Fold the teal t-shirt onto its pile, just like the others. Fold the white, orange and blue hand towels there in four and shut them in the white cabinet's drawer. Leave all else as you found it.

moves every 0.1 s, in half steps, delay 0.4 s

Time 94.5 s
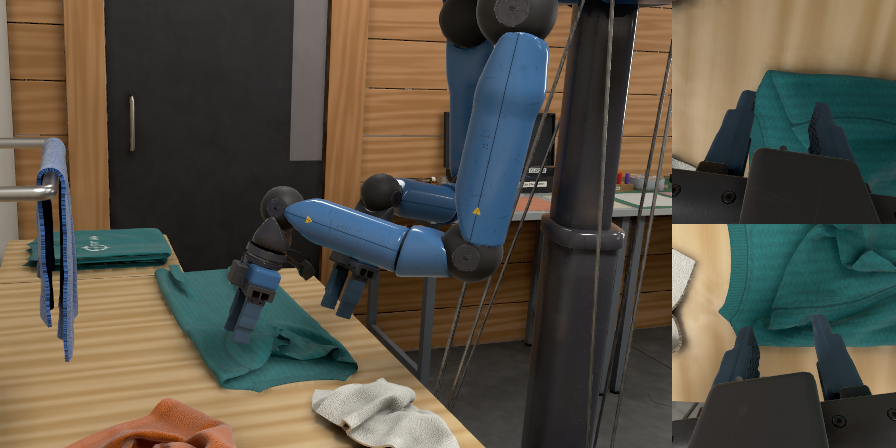C513 R505623583468593481449499586045e573575657 L460626559468594488466500594046e554576540

L499504501
R500500500
hold
R500502500 L501502499
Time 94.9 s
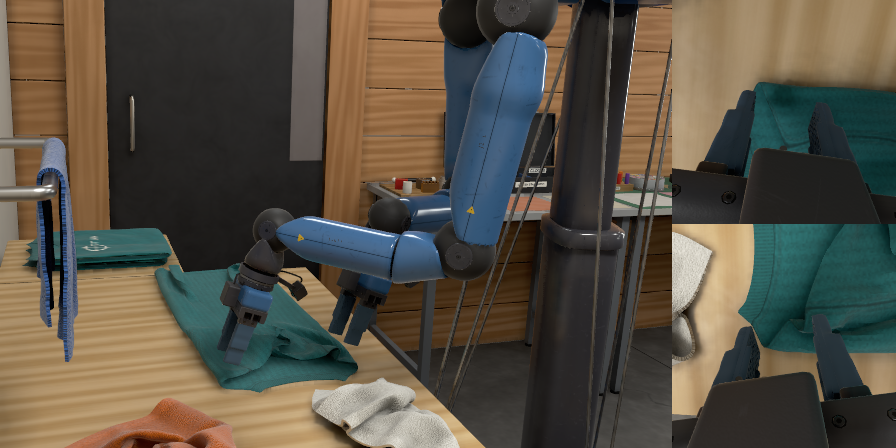C513 R507630577468593481449500586045e570575655 L457633559468594489466500594046e552575540

R499518501 L501514501
R496534504 L500526506501502499500
R494540506 L500530506
R493538504 L499530504
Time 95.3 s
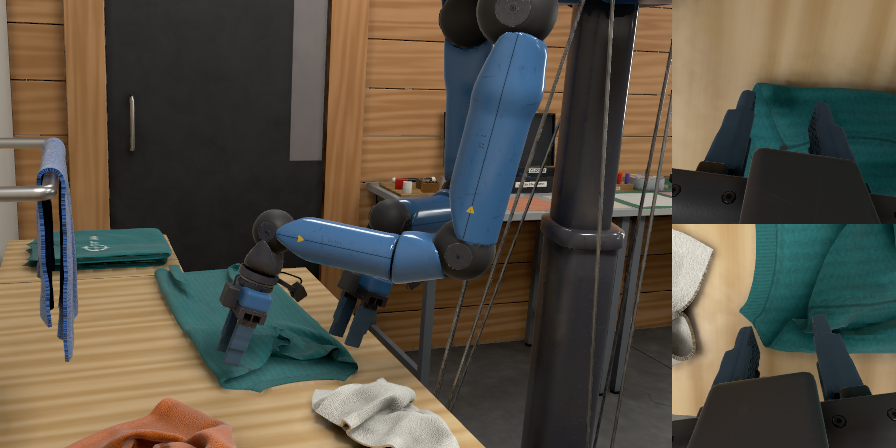C513 R507631577468593481449500586045e570575655 L457633559468594489466500594046e552575540

R496524501 L500518503
hold
L500500500
hold
